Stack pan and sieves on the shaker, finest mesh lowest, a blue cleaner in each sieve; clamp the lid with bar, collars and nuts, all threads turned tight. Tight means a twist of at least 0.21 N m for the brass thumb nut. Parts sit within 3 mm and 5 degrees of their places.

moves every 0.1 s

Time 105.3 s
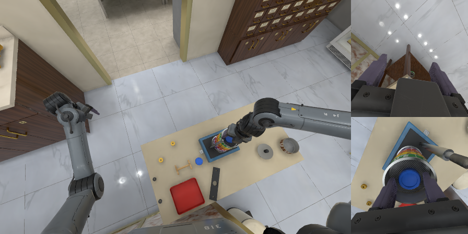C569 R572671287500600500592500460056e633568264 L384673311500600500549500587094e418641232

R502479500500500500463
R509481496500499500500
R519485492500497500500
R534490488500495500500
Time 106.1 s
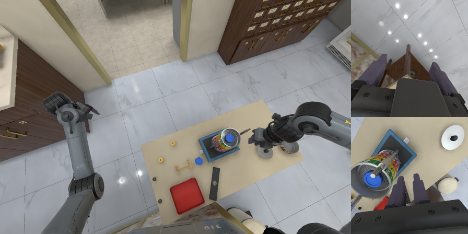C569 R598665280500600500597500475019e647568234 L384673311500600500549500587094e418641232

R554528496500488499500
R552532499500488500500
R550534501500487500500
R550535502501486499500
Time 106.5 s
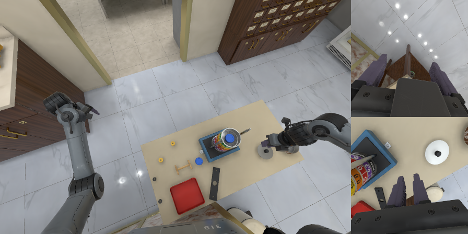C569 R622679280500600499600500494019e649570224 L384673311500600500549500587094e418641232

R550535501501486500500
R550533501500485500500
R551532500500484500500
R552530501501483500500
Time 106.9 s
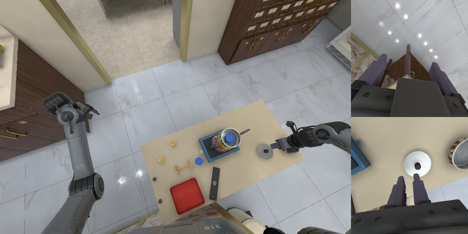C569 R644694280499600499599501517019e648571228 L384673311500600500549500587094e418641232

R553529500501484499500
R552528500501485499500
R550528501500486500500e490521525
R543526501500488500500
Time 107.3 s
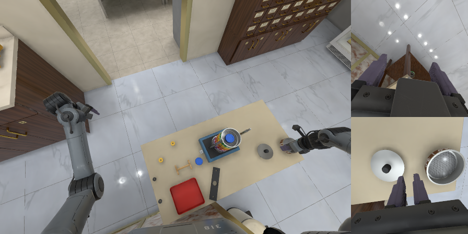C569 R668707280500600499592501539019e645578239 L384673311500600500549500587094e418641232

R533523500500491499500
R521517501501494499500
R511512501
R505506500500499500500
